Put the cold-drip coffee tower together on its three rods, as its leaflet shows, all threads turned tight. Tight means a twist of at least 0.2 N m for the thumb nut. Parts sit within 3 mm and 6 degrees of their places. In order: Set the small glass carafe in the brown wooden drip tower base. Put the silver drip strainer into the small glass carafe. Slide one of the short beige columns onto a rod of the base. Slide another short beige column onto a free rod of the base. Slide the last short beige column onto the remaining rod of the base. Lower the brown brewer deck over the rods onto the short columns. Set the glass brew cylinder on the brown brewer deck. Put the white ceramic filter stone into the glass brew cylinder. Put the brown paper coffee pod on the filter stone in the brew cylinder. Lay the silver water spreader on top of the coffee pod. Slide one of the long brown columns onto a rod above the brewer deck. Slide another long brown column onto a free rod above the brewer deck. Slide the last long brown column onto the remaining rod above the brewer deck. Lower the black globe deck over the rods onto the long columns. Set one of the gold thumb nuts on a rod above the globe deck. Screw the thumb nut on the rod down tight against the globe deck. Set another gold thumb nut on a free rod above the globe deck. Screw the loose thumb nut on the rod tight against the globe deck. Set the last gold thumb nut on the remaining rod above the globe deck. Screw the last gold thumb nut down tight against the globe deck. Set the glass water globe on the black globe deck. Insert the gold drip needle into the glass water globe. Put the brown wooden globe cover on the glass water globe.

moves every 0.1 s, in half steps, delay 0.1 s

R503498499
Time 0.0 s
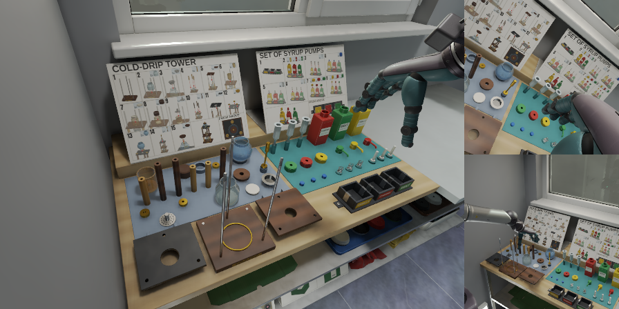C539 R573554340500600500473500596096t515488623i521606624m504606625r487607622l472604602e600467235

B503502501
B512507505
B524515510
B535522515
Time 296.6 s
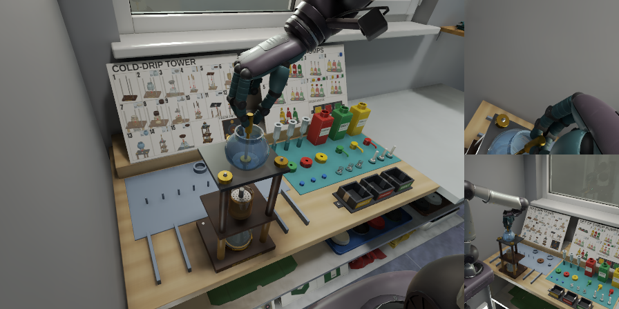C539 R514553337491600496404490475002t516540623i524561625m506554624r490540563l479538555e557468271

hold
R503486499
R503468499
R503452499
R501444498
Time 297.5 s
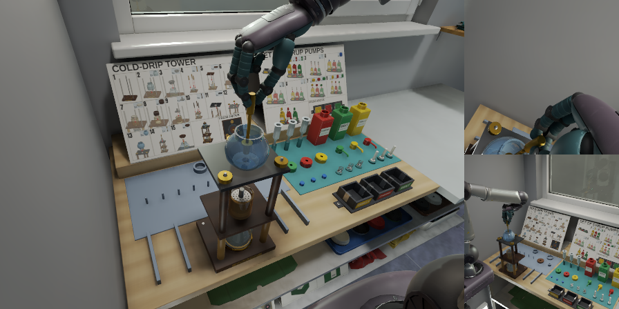C539 R514543337491600496404491475002t515540623i524561625m506554624r490540563l479538555e557467267

hold
hold
R503504499
R503510499
R503514499
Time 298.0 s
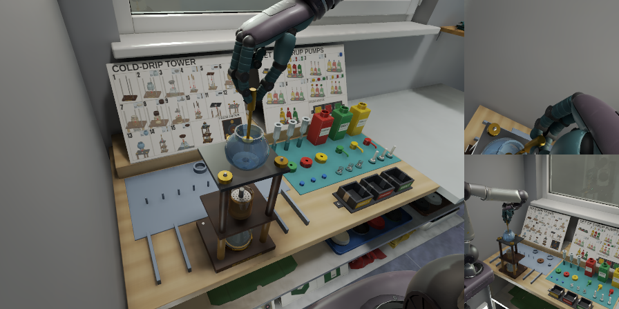C539 R514542337491600496404491475002t515540623i524561625m506554624r490540563l479538555e557467267

R503516499
R503520499
R501526498
R501530498
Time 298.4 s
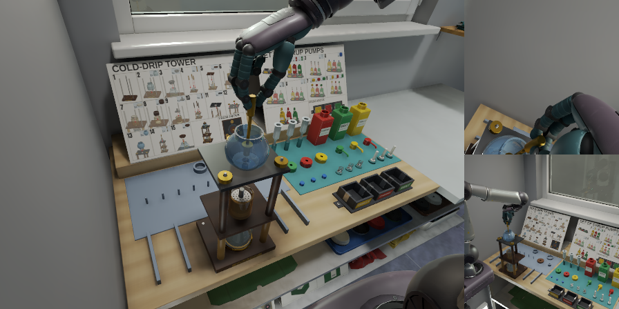C539 R514545337491600496404491475002t515540623i524561625m506554624r490540563l479538555e557467268

R501532498
R504528497
R503524499
R503518499
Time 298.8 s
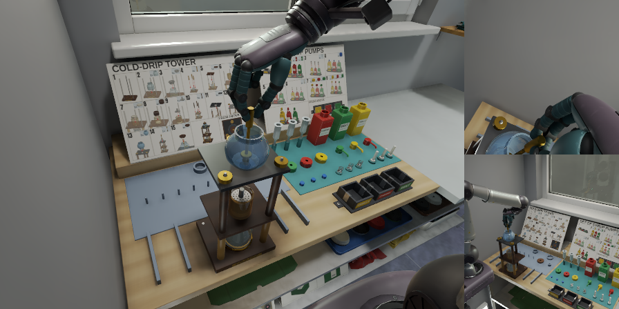C539 R514550337491600496404491475002t515540623i524561625m506554624r490540563l479538555e557467270

R503514499
hold
hold
R501504498
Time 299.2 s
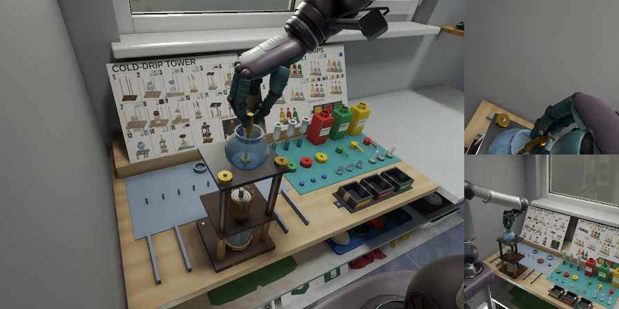C539 R514553337491600496404490475002t515540623i524561625m506554624r490540563l479538555e557468271

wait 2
Rt501505499i499496499
R503502499t501500500i500499500
Rt500498500i500502500m500502500
Rt500496500i500504500m500505500
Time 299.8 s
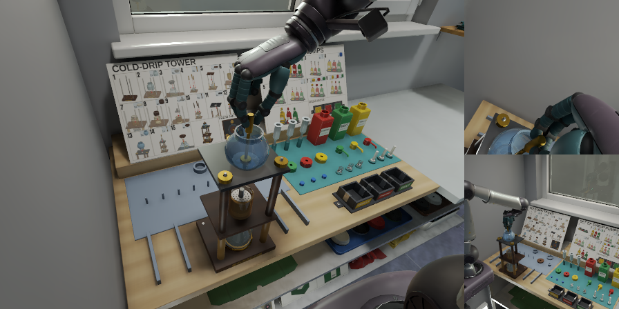C539 R514553337491600496404491475004t516539624i524562626m506554624r490540563l479538555e557468271

R501500498t500493500i500506500m500510501r500500501l500500501
Rt500493501i499505500m500510501r500500502l500500502
Ri499500500m500505501
R503496499t500493500i500501499m500506500l500500502
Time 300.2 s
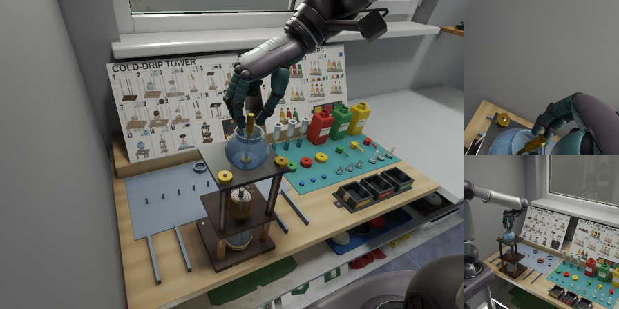C539 R514554337491600496404491475019t515532624i524568626m506564625r490540565l479538556e557468271

R503478499t500482500i500513500m500516500r500500501
R503464504t500472500i500525500m500524500
R505474527500502500500m500521500l500501501
R507502554500504500500
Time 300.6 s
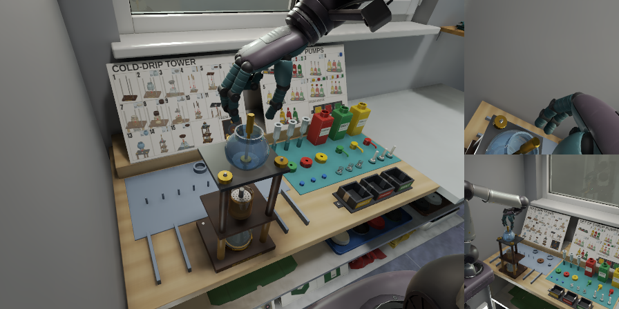C539 R514550338491600496404491475060t515510625i524585626m506584625r490540566l479538558e557467270

R508540580l500501501
R507568590501506498500l500500501
R509584591501506498500
R508590588502506496500
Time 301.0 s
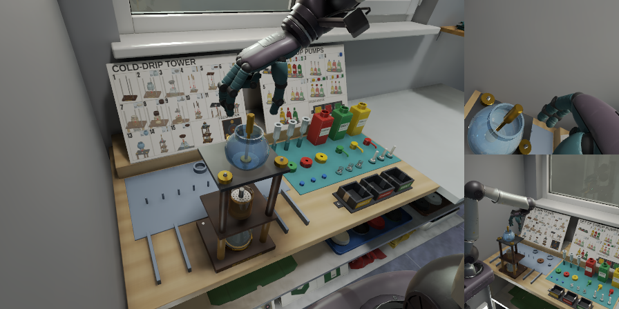C539 R515555349492600496403491477074t515502624i524591625m506591625r490540566l478539559e558470283

R509592587503506499500
R507592586503506499500
R509594582503506499500
R508596580502506496500
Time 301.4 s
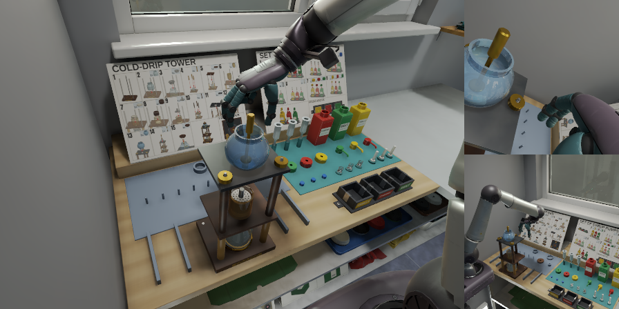C539 R517572366493600497402492481074t515502624i524591625m506591625r490540566l478539559e559477302

R508598575502506496500
R507602572504506497500
R505606567503506499500
R506610561503506499500
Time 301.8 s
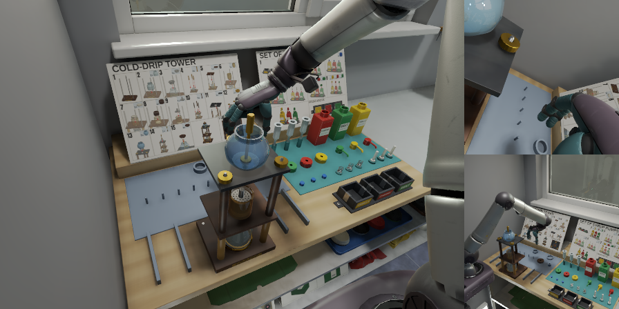C539 R518592381495600498401494485074t515502624i524591625m506591625r490540566l478539559e560489318

R505612554504506497500
R504614546504506497500
R502612537504506497500e493580556
R502608528501506498500e492578549
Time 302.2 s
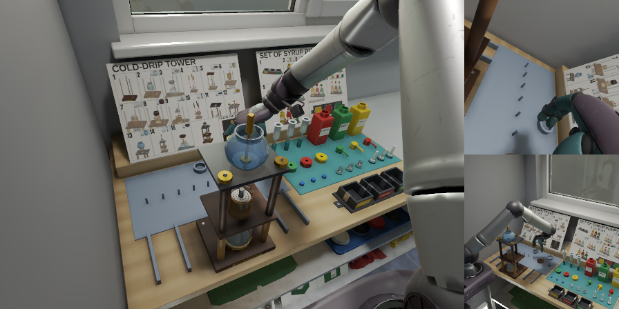C539 R519612391496600499401496488074t515502624i524591625m506591625r490540566l478539559e560503331

R503594517
R502578510501504498500
R503558504
R500540500503502499500
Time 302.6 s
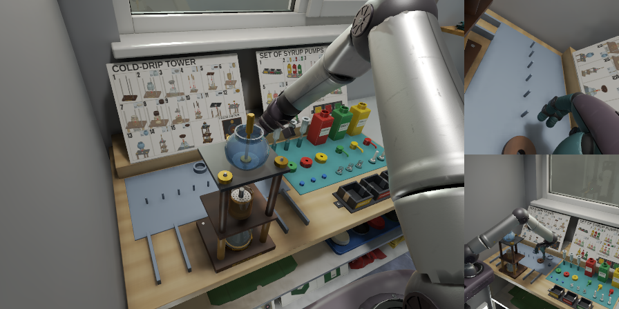C539 R519629395497600499400497491074t515502624i524591625m506591625r490540566l478539559e559516339

R501520498
R501508498
hold
hold
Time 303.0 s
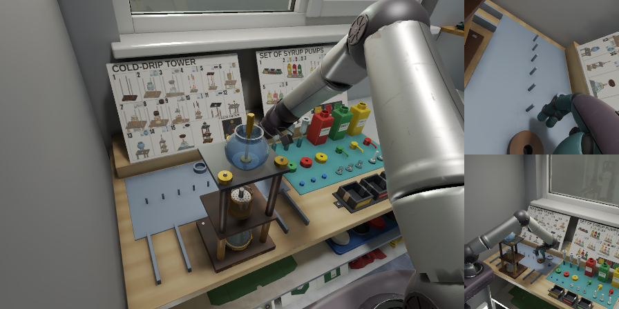C539 R519633395497600500400497492074t515502624i524591625m506591625r490540566l478539559e560519340

hold
hold
hold
R499496497
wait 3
R500516500t500505500i500495500m500495500
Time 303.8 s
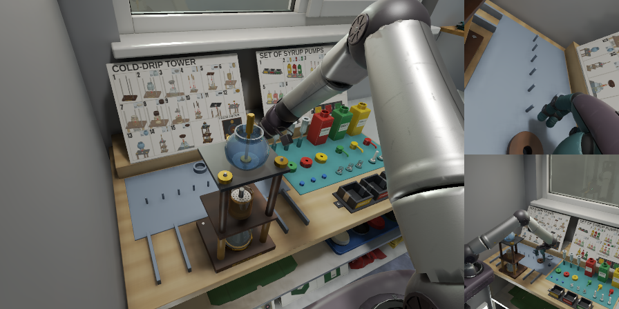C539 R519633395497600500400497492074t515502624i524591625m506591625r490540566l478539559e560519340

R500532500
R498540499t500505500i500495500m500495500
R499534497t500505500i500495500m500495500
R499520497i500495500m500495500
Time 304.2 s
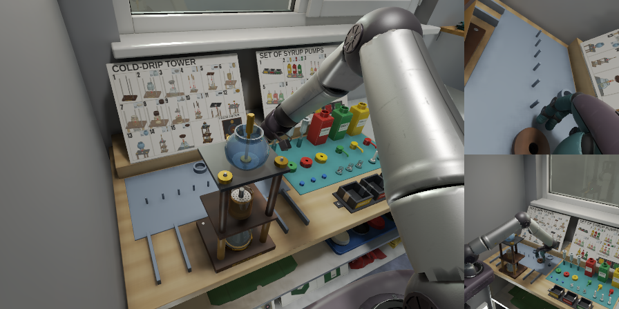C539 R519638395497600500400497492064t515507624i524586625m506586625r490540566l478539559e560523341

Rt500504500i500495500m500495500
Rt500504500i500495500m500495500
Rt500504500i500495500m500495500
Rt500504500i500495500m500495500
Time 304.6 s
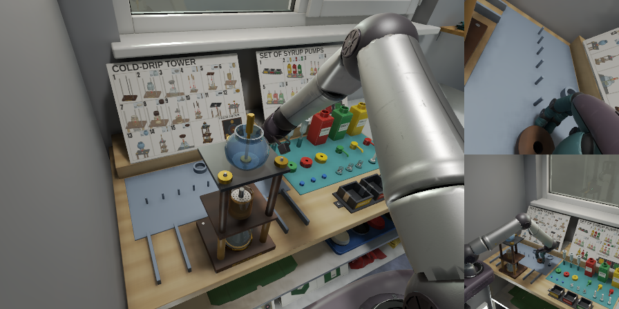C539 R519640395497600500400497492052t515512624i524579625m506579625r490540566l478539559e560525342

Rt500499500i500495500m500495500
Rt500501500i500499500m500499500
Rt500507499i500498499m500499499r500500499
Rt500514499i500497500m500497499r500500497l501501498
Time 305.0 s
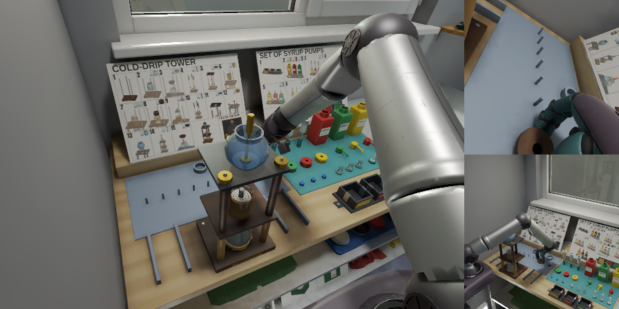C539 R519640395497600500400497492050t515511624i524576625m506575625r490540566l478539559e560524342

R501494498t501516498i499494499m500494498l501501497
R501476498i499493499r500500497
R501452498t501515498i499491499m500491498r500500497l501500498
R502420496l500500498
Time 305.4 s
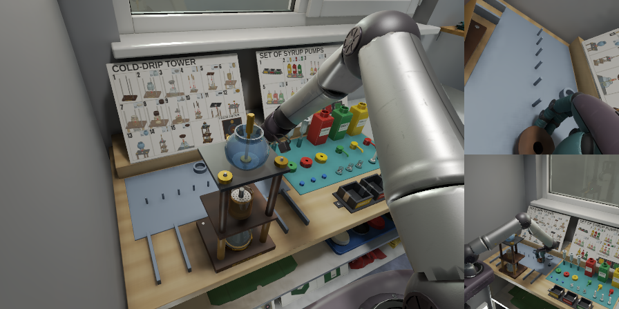C539 R519638395497600500400497492047t515514624i523577625m506576625r490540562l479540556e560524342

R501396494500498500500r500500497l500500498e491432469
R499378488500496500500m500492499l500500498e489420459
R497372483500494500500r499500497l500501498e490418453
R497370474500494500500e494418448
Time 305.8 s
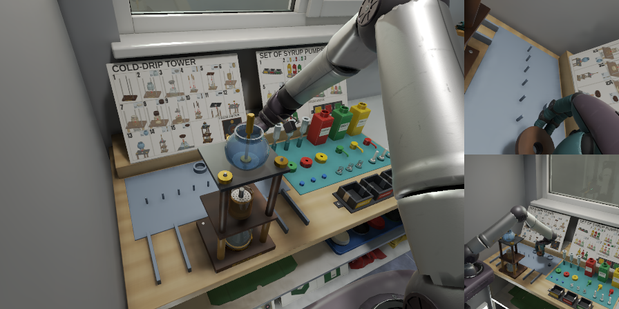C539 R519619394497600500401497490047t515514624i524576625m507576625r491540559l479540554e559512336

R498370468500494500500e495420442
R498372459m499492498r500501499l500501498
R496376454498494499500
R495378446
